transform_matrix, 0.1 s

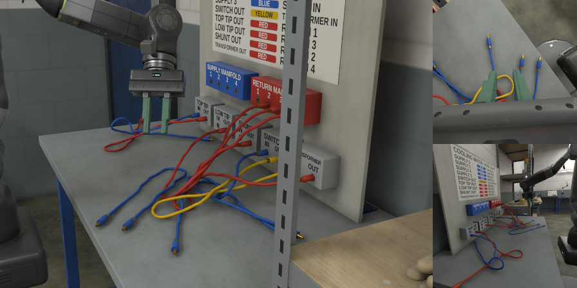R 399 -200 205, -24 -41 -88, -86 51 0, 25. Base. Camera 60 -1128 498, 44 84 -31, 89 -46 1
matrix: -0.455 -0.858 -0.238 0.399 -0.756 0.513 -0.405 -0.200 0.470 -0.004 -0.883 0.205; gripper: 0.025
base: 0.000 0.000 0.000

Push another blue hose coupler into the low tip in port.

matrix: -0.524 -0.806 -0.277 0.376 -0.710 0.592 -0.381 -0.200 0.470 -0.003 -0.882 0.150
